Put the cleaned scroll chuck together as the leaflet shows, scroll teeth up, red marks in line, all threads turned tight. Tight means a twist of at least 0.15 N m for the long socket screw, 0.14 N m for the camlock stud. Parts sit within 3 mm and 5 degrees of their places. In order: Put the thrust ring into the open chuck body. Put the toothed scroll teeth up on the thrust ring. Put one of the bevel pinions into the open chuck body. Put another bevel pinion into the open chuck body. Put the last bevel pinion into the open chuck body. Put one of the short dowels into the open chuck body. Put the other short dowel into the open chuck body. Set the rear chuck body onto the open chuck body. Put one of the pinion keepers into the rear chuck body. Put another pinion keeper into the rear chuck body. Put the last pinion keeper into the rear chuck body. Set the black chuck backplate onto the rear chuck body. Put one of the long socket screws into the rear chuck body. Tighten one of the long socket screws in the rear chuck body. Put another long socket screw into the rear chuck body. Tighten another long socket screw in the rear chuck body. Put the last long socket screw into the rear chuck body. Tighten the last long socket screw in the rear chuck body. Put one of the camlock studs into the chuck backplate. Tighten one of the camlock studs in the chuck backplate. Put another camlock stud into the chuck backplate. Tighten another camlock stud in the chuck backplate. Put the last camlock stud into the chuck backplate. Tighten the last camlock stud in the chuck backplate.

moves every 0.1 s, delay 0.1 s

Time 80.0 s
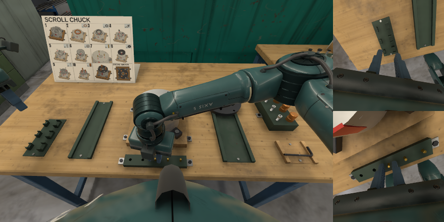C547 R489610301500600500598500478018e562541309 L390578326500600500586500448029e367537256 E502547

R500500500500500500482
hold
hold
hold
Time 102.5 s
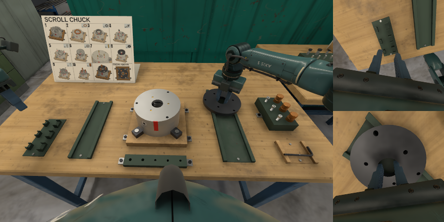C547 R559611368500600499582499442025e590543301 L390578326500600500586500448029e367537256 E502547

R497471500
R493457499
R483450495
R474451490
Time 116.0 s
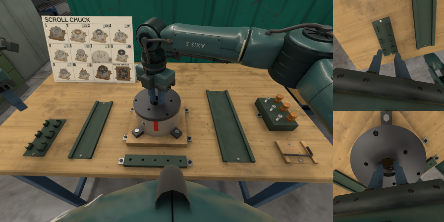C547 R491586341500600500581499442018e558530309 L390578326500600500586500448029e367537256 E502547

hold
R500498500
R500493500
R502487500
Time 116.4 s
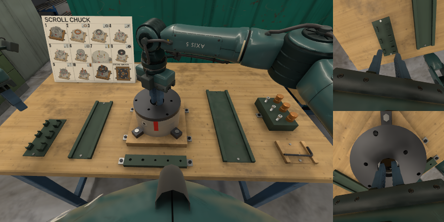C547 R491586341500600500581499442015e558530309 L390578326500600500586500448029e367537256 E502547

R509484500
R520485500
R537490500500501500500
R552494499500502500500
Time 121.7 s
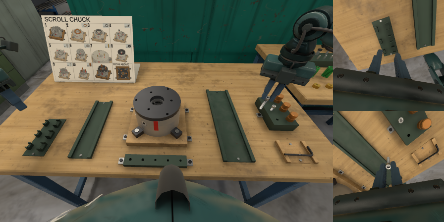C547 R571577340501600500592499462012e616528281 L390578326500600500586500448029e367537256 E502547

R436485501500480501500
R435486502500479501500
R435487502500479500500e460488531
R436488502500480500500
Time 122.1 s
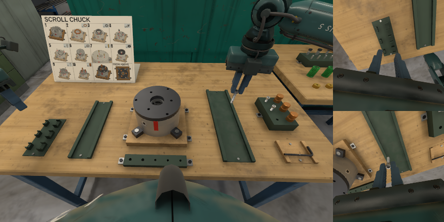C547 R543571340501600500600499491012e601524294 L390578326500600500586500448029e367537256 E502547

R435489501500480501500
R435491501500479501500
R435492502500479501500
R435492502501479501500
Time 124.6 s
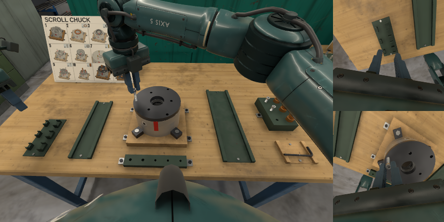C547 R473574341500600500577500564012e540525307 L390578326500600500586500448029e367537256 E502547

R500505500
R500505500
R500506500
R500506500
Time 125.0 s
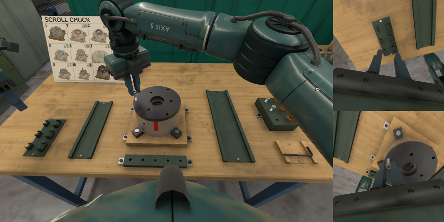C547 R473576341500600500577500564012e540527307 L390578326500600500586500448029e367537256 E502547

R500506500
R500506500
R500506500
R500505500
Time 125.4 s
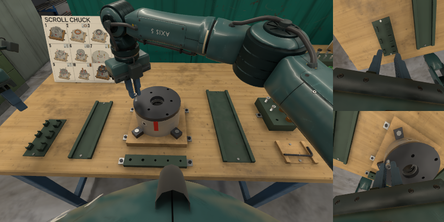C547 R473579341500600500577500564012e540528307 L390578326500600500586500448029e367537256 E502547

R500505500
R500506500
R500506500
R501506500
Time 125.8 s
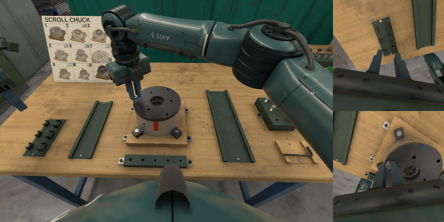C547 R473581341500600501577500564012e540529307 L390578326500600500586500448029e367537256 E502547

hold
hold
R500502500499510500500
R500502500499522500500
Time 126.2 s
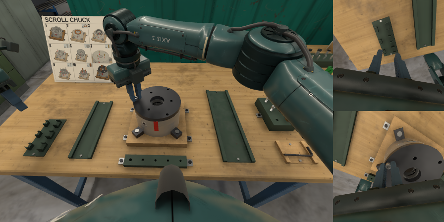C547 R473582342500600501578500562012e540530308 L390578326500600500586500448029e367537256 E502547

R501502500500538500500
R501502500500552499500
R501502500500560499500
R501503500500561499500e500495499
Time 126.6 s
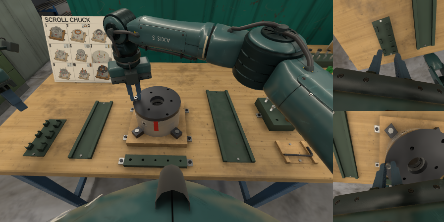C547 R473582342500600500600500507012e540529308 L390578326500600500586500448029e367537256 E502547

R501503500500562499500
R501503500500561499500
R501503500500560499500
R501503500500561499500
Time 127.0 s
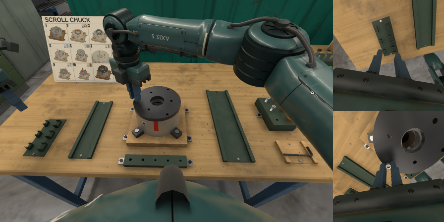C547 R473582342500600500559500420012e540527307 L390578326500600500586500448029e367537256 E502547

R502503499500561499500
R502503499500561499500
R502503499500561499500
R502503499500561499500
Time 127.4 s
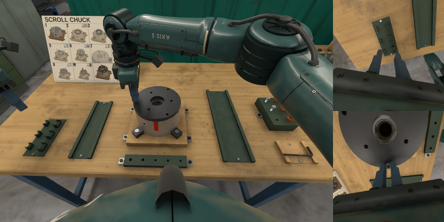C547 R473582342499600500486500401012e540526307 L390578326500600500586500448029e367537256 E502547

R502503499499562499500
R502503499499561499500
R502503499499561499500
R501503499500561499500
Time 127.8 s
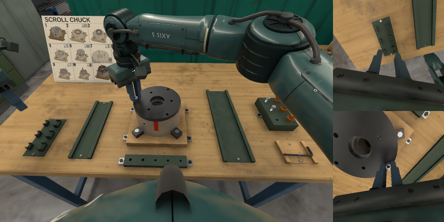C547 R473582342499600500409499458012e540525307 L390578326500600500586500448029e367537256 E502547

R501503498500561498500
R501503498499561499500
R501503498499561499500
R501503499499561499500
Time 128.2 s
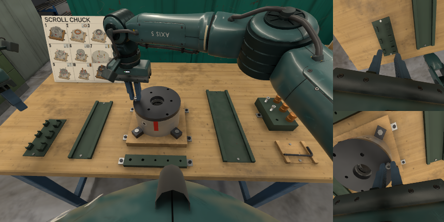C547 R473582342499600501410499544012e540523307 L390578326500600500586500448029e367537256 E502547

R501503499499561499500
R501503499499561499500
R501503499500561499500
R501503499500557499500e497492498
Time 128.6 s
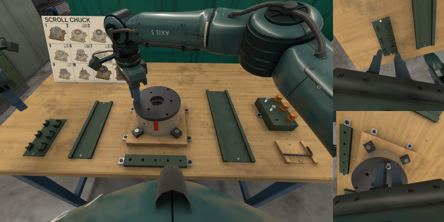C547 R473582342499600500467500594012e539521306 L390578326500600500586500448029e367537256 E502547

R501503499500537499500
hold
hold
hold
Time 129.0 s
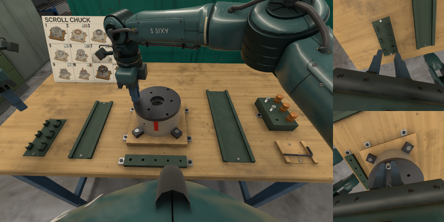C547 R473582342499600501510499600012e539519306 L390578326500600500586500448029e367537256 E502547

R500500500500500500500
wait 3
R501502500499490500510
R501503499499479500508
R500503499500464500500
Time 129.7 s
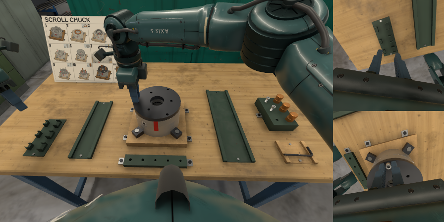C547 R473583341499600500495500600020e539520306 L390578326500600500586500448029e367537256 E502547

R499500500500451500500
R500500500500444500500
R500500500500443500500
R500500500500443500500
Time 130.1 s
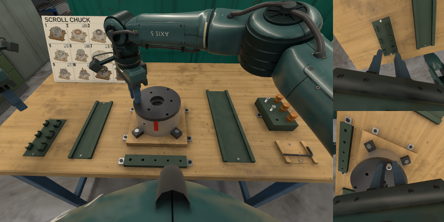C547 R473583341500600500428500569020e539522306 L390578326500600500586500448029e367537256 E502547

R500500500500443500500
R500500500500444501500
R500500500499444501500
R500500500500444500500
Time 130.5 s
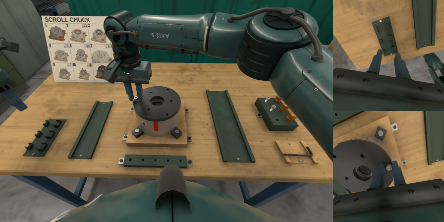C547 R473583341500600500401500483020e540524307 L390578326500600500586500448029e367537256 E502547

R500500500500443500500
R500500500500443500500
R500500500500444501500
R500500500500443501500
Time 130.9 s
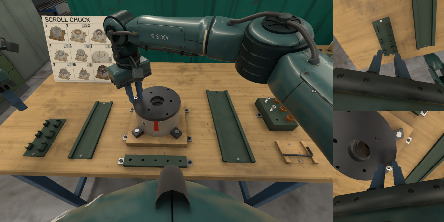C547 R473583341500600500438500422020e540526307 L390578326500600500586500448029e367537256 E502547

R500500501500444500500
R500500500499444500500
R500500500499443500500
R500500500500443500500
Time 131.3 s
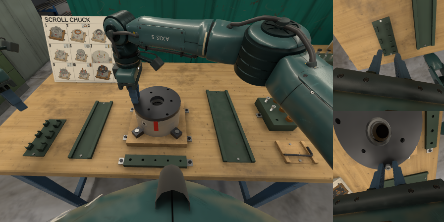C547 R473583342500600500526500403020e540527307 L390578326500600500586500448029e367537256 E502547

R500500500500443501500
R500500500500444501500
R500500500500444500500
R500500500500443500500
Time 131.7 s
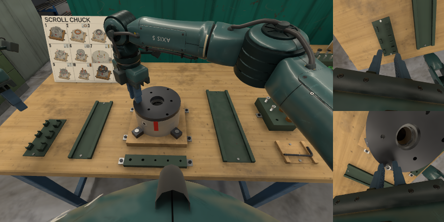C547 R473583341500600500589500454020e540528307 L390578326500600500586500448029e367537256 E502547

R500500500499444500500
R500500500499444500500
R500500500500444500500
R500500500500443501500
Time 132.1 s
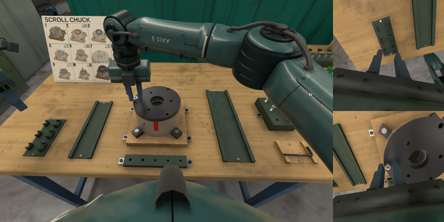C547 R473583341500600500594500534020e540529308 L390578326500600500586500448029e367537256 E502547

R500500500500447501500
R500500500500467500500
R500500500500487500500
hold
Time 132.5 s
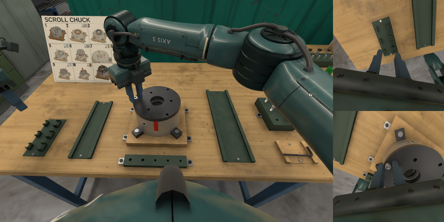C547 R473583341500600500573500568020e540530308 L390578326500600500586500448029e367537256 E502547

hold
R500500500500510500480
R500500500500522499500
R500500500500537499500
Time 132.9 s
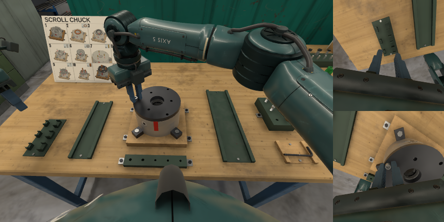C547 R473583341500600500582500557013e540530308 L390578326500600500586500448029e367537256 E502547

R500500500500549500500
R500500500501555500500
R501500501501557499500
R501500501500557499500
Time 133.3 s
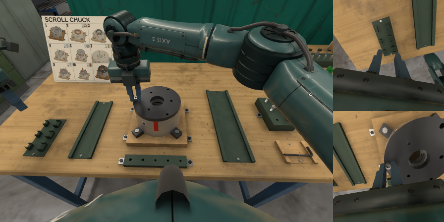C547 R473583341500600500597500474012e540529308 L390578326500600500586500448029e367537256 E502547

R501500501500557499500
R502500500500557499500
R502500500500556499500
R502500500500556499500
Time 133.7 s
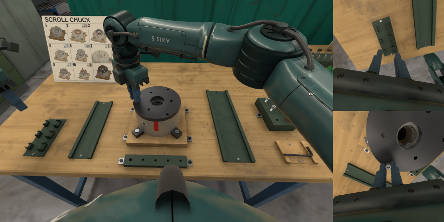C547 R473583341499600500555500416012e540528307 L390578326500600500586500448029e367537256 E502547

R502500500500557499500e500493499
R502500500500557499500
R503500499500557499500
R503500499500556499500
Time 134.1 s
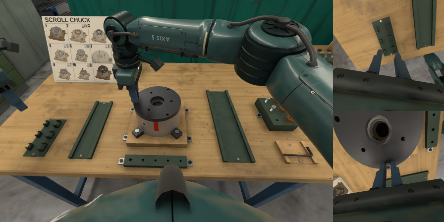C547 R473583342499600501465500406012e540526307 L390578326500600500586500448029e367537256 E502547

R503500499499556498500
R502500498499556498500
R502500498500557499500
R502500498500557499500
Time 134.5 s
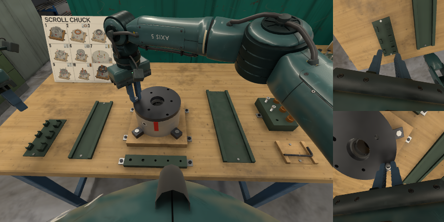C547 R473583342499600501411500454012e540525307 L390578326500600500586500448029e367537256 E502547

R502500498499556499500
R502500498499557499500
R501500498499556499500
R501500498499556499500
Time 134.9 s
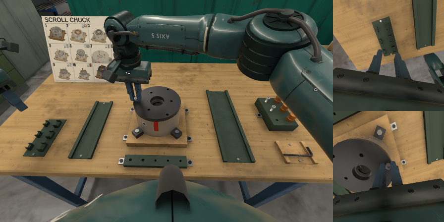C547 R473583342499600500410499543012e540524307 L390578326500600500586500448029e367537256 E502547

R501500498500556499500
R500500498500556499500
R500500498499556499500
R500500498499557500500
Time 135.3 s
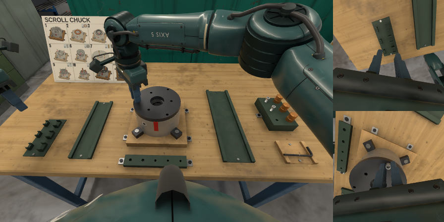C547 R473583342500600500461500592012e539522306 L390578326500600500586500448029e367537256 E502547

R500500499500553500500
R500500499500534500500
hold
R500500499500502500500
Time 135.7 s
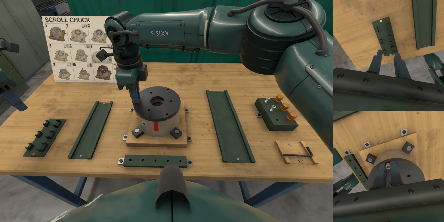C547 R473583342500600500511500599012e539520306 L390578326500600500586500448029e367537256 E502547

hold
hold
R500500499500490500510
R500500499499478500508
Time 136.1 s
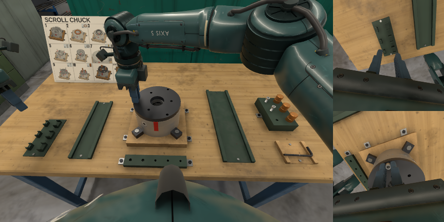C547 R473583341500600500502500600021e539520306 L390578326500600500586500448029e367537256 E502547

R500500500500462500500
R500500501500450500500
R500499501500444500500
R500499500500444500500
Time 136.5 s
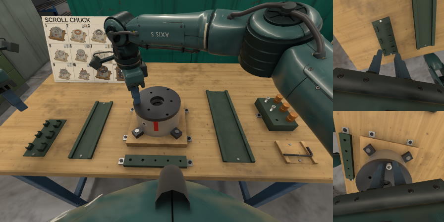C547 R473583341500600500444500583020e539522306 L390578326500600500586500448029e367537256 E502547

R500500500500443500500
R500500500500444501500
R500500500499443501500
R500500500500443500500
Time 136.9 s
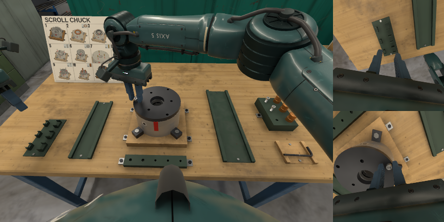C547 R473583341500600500400500503020e540524307 L390578326500600500586500448029e367537256 E502547

R500500500500444500500
R500500500500444500500
R500500500500444501500
R500500500500444501500
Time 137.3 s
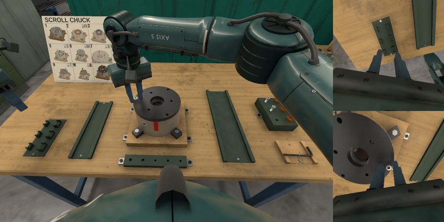C547 R473583341500600500423500436020e540526307 L390578326500600500586500448029e367537256 E502547

R500499500500443500500
R500500500500443500500
R500500500499444500500
R500500500499443500500
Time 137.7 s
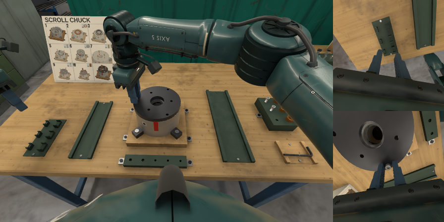C547 R473583341500600500495500400020e540527307 L390578326500600500586500448029e367537256 E502547

R500500500500443501500
R500500500500443501500
R500499501500444500500
R500499500500444500500
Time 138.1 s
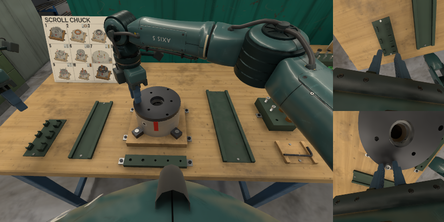C547 R473583341500600500577500437020e540528307 L390578326500600500586500448029e367537256 E502547

R500500500500443500500
R500500500499443500500
R500500500499444500500
R500500500500444501500
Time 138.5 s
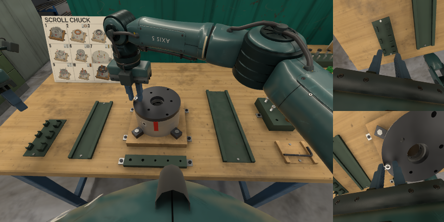C547 R473583341500600500599500515020e540529308 L390578326500600500586500448029e367537256 E502547

R500500500500443501500
R500500500500447500500
R499500500500466500500
R500500500500488500500
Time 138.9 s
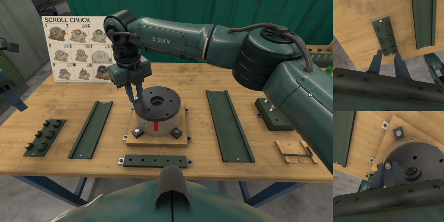C547 R473583341500600500573500569020e540530308 L390578326500600500586500448029e367537256 E502547

hold
hold
R500500500500510500480
R500500500500522500500
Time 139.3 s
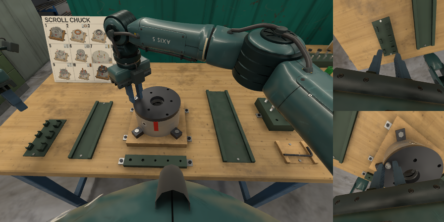C547 R473583341500600500576500565020e540530308 L390578326500600500586500448029e367537256 E502547

R500500500500537500500
R500499500500549499500
R500499500500555499500
R501499501500556499500
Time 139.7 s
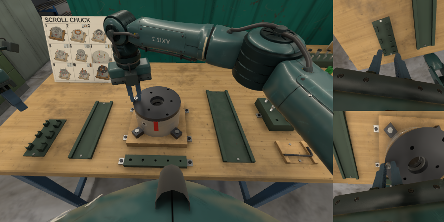C547 R473583341500600500600500505012e540529307 L390578326500600500586500448029e367537256 E502547

R501499501501557500500
R501499501501557499500
R502499500500556499500
R502499500500557499500
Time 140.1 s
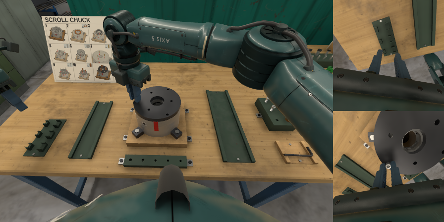C547 R473583341500600500572500430012e540529307 L390578326500600500586500448029e367537256 E502547

R502499500500557499500e500493499
R502499500500557499500
R502499500500557499500
R503499499500557499500
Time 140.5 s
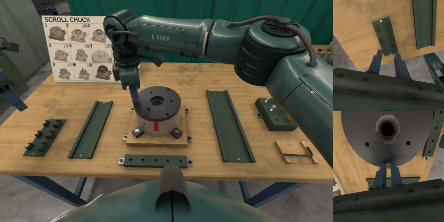C547 R473583342499600500486500401012e540527307 L390578326500600500586500448029e367537256 E502547

R503499499500556499500
R503499499500557498500
R502499498499558498500
R502499498499557499500
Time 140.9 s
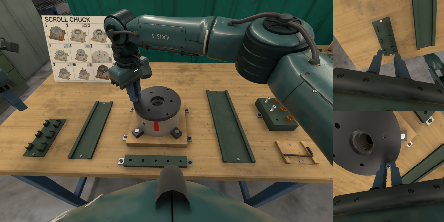C547 R473583342499600500423500436012e540525307 L390578326500600500586500448029e367537256 E502547

R502499498500556499500
R502499498500557499500
R502499498499556499500
R501499498499556499500
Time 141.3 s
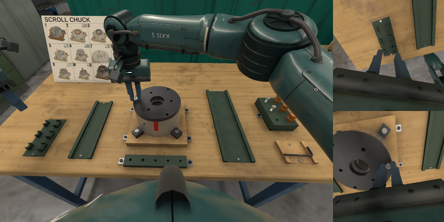C547 R473583342499600500401499513012e540524307 L390578326500600500586500448029e367537256 E502547

R501499498499557499500
R501499498500557499500
R501499498500556499500
R500499498499556499500
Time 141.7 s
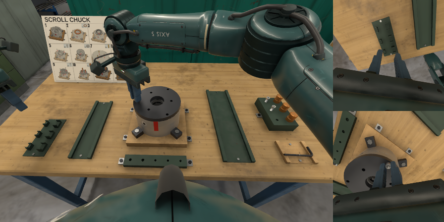C547 R473583342500600501443499582012e540522306 L390578326500600500586500448029e367537256 E502547

R500499498499556499500
R500499499500552500500
R500499499500534500500
R500499499500513500500
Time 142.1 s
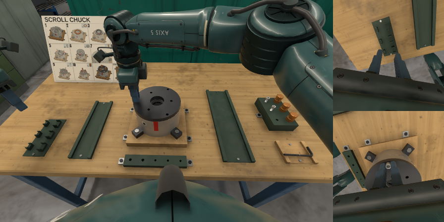C547 R473583342500600500509500600012e539520306 L390578326500600500586500448029e367537256 E502547

hold
hold
R500499499500490500510
R500499499500479500508
